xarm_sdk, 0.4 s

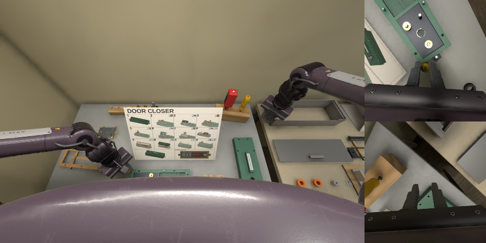R 496 -418 143, 0 0 -100, -71 -71 -1, 26. L 257 245 91, -12 -16 -98, -78 63 -1, 18. Base. Head 0 60. Camera 122 0 769, 50 0 -87, 0 -100 0
right.set_servo_cartesian([496.1, -417.7, 143.2, -179.7, 0.0, -44.9])
right.set_gripper_position(199)
left.set_servo_cartesian([256.6, 244.9, 91.3, -179.6, -11.6, -129.0])
left.set_gripper_position(138)
base.move(0.0, 0.0, 0.0)
head.move(0.0, 60.1)

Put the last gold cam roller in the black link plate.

right.set_servo_cartesian([496.6, -418.1, 142.9, -179.6, 0.0, -45.0])
left.set_servo_cartesian([215.9, 168.5, 97.8, -179.6, -12.2, -145.6])
left.set_gripper_position(0)
base.move(0.0, -0.1, 0.0)
head.move(0.0, 60.0)
